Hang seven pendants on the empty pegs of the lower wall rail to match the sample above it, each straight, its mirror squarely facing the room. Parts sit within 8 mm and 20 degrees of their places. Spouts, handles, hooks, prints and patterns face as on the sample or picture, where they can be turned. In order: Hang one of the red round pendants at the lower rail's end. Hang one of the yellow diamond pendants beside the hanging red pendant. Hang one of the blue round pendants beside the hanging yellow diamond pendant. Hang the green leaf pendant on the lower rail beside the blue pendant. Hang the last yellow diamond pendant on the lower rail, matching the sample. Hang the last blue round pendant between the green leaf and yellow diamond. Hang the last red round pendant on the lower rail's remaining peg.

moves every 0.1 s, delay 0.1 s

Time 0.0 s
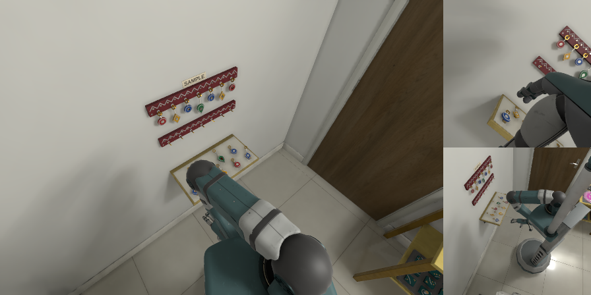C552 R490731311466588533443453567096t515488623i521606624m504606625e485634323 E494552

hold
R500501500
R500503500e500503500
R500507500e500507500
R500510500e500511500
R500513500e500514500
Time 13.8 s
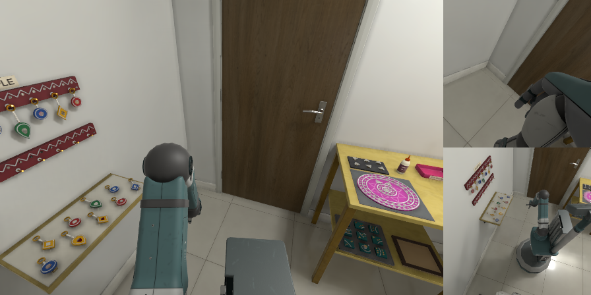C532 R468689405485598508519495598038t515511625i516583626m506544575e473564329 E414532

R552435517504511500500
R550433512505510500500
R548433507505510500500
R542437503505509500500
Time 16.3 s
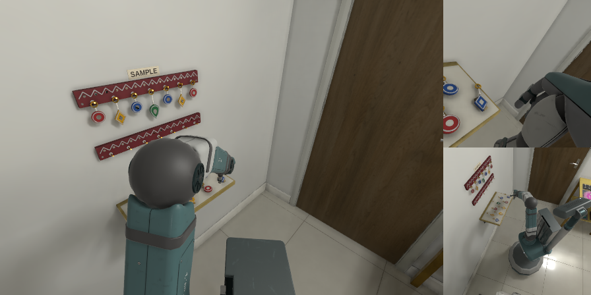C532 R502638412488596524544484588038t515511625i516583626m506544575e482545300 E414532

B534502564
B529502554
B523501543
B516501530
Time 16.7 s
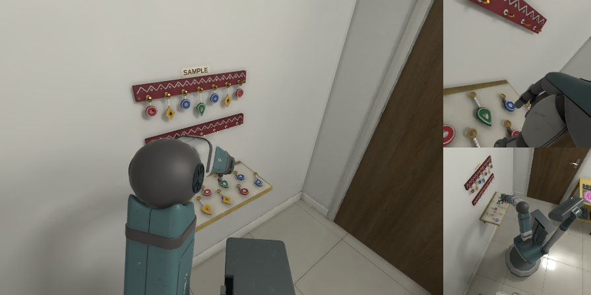C532 R502638412488596524544484588038t515511625i516583626m506544575e484545300 E414532

R501500500 B509501517
R501500500
R502500500
hold
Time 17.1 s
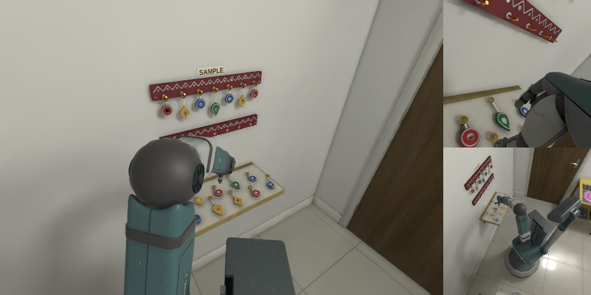C532 R502638412488596524544484588038t515511625i516583626m506544575e482545300 E414532

hold
hold
R497508505498499500500
R494517511496498500500
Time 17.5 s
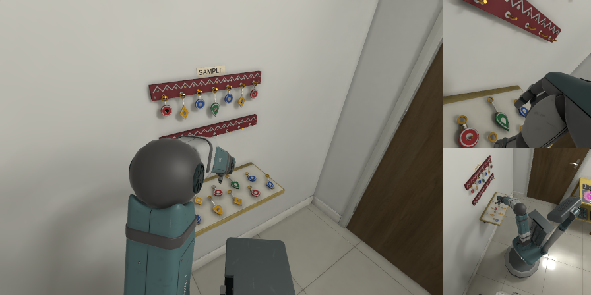C532 R502638412488596524544484588038t515511625i516583626m506544575e482545300 E414532

R490530517494497501500
R487537521492496501500
R487542519492496501500
R490542516492496500500
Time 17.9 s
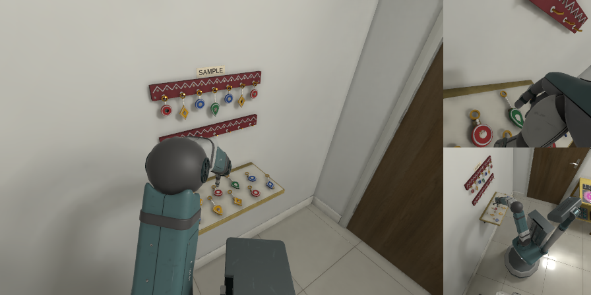C532 R498651419486598514540493591038t515511625i516583626m506544575e483550311 E414532

R494534509494498500500
R497523505496499500500
R499511501
R500504500500500500500
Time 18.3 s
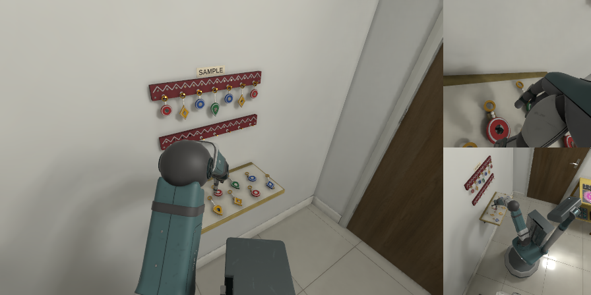C532 R496664422486599505537500593038t515511625i516583626m506544575e484558321 E414532

hold
hold
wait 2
R499506500
R498513500500499500500
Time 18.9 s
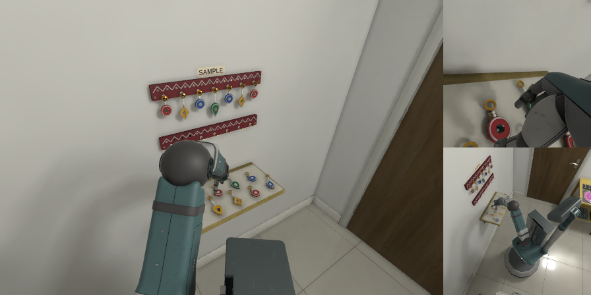C532 R496665422486599506537500593038t515511625i516583626m506544575e484559323 E414532

R498518501
R498519501
R499517500
R499512500
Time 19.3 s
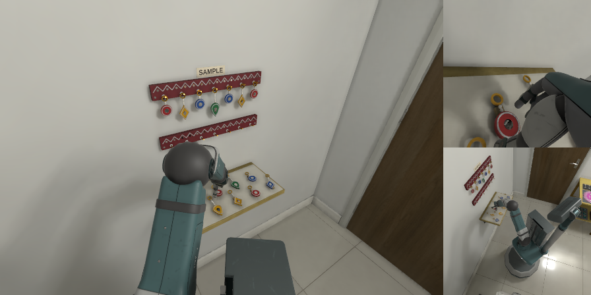C532 R495671422486599505537500593038t515511625i516583626m506544575e484561325 E414532

R499506500
hold
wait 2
Rt500505500i500496500
hold
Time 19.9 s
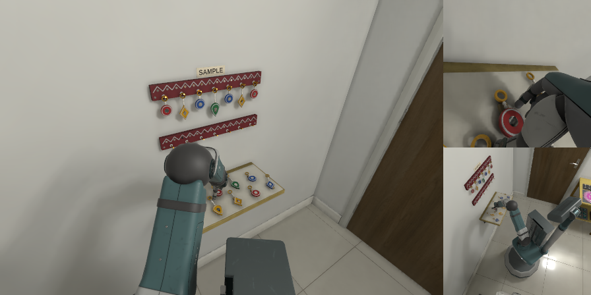C532 R495674422486599506537500593038t515511625i516583626m506544575e484563327 E414532

Rt500505500i500496500
Rt500504500i500495500
Rt500504500i500495500
Ri500494500
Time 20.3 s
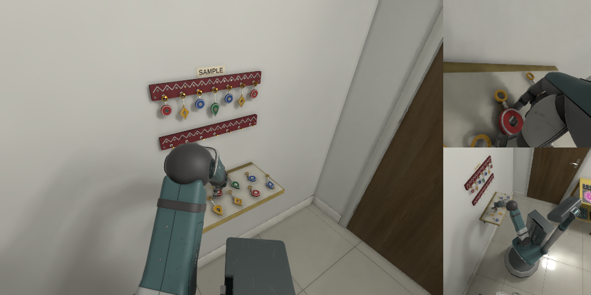C532 R495674422486599506537500593029t515517625i516577626m506544575e484563327 E414532

Rt500504500i500494500
Rt500505500i500497500
Rt500505499i500495499m500500499
Rt500510498i500490498m500500497
Rt501513497i501486497
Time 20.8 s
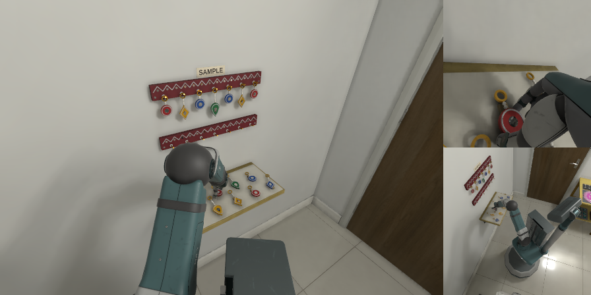C532 R495674422486599506537500593025t515519625i516574626m506544574e484563327 E414532

Rm500500497
R500495499502500500500t501514497i502485497m500500497
R499487499504501500500m500500497
R496477497508503501500m500500497
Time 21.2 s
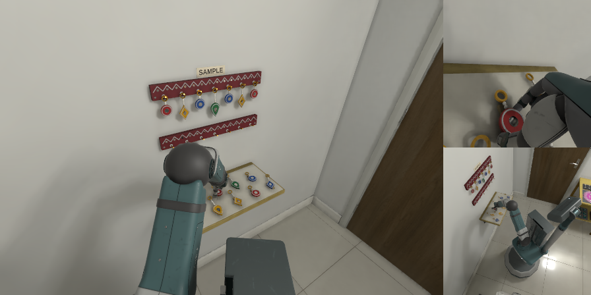C532 R495672422486599507537499593023t515520624i515573626m506544570e484562326 E414532

R491470494513504503500
R485464491519505504500m500500497
R480461489523506506500
R476461487526505508500m500500497
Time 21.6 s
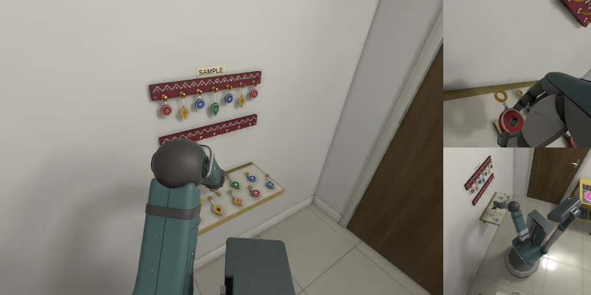C532 R491659420482594529543481588023t515520624i515573626m506544567e482555318 E414532

R474464487527504510500
R473467488527502511500m500501497
R472469489527501512500
R472472490527499512500
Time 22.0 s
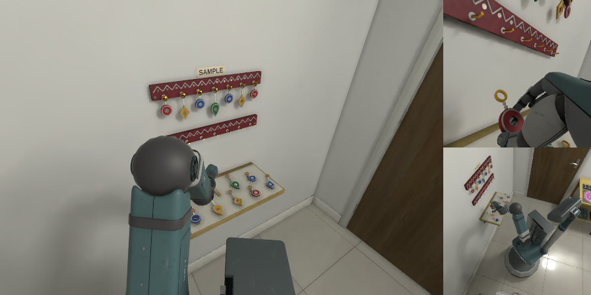C532 R480644416473574562551457574024t515520624i515573626m506545563e478549309 E414532

R471473491526497513500
R471476492526496514500
R471478494526495514500
R472480497525493514500
